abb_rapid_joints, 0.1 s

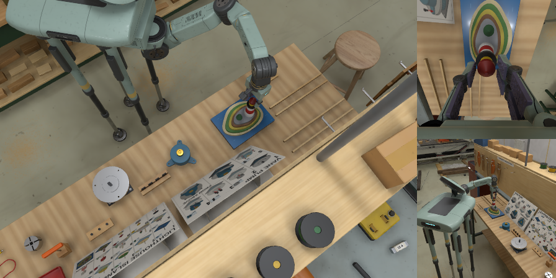R joints -23 119 76 83 62 106 64, 684 -215 209, 0 0 -100, -75 66 1, 37. Torso joints 605. Base. Camera 594 -808 1412, -4 31 -95, 98 17 1
MoveAbsJ [-22.9,118.7,76.2,83.2,61.9,105.6,63.7], vmax, fine, tool0;
g_MoveTo 37.0;
Set_torso [605.1];
Set_base [0.0,0.0,0.0];

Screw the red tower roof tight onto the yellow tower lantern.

MoveAbsJ [-23.1,119.2,76.6,83.2,61.3,105.2,35.0], vmax, fine, tool0;
Set_base [-0.1,-0.2,0.0];
